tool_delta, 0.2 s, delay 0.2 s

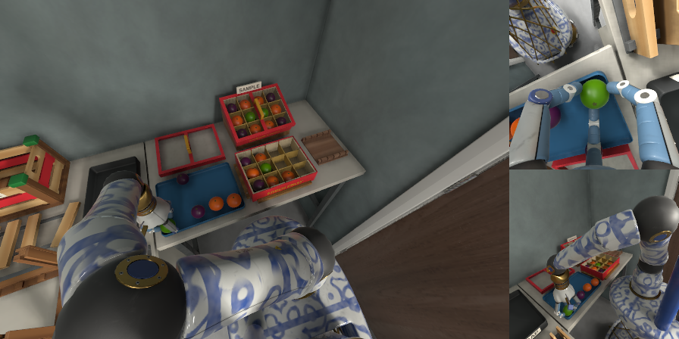R -285 632 210, 0 100 0, -84 0 55, 42, tips 0 -28 147, 26 15 147, -25 14 147. Base. Head -16 56. Camera 672, 0 83 56, 100 0 0

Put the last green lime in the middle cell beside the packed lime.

R500500500500500500483t500506497i491494496m510494495 B500500500
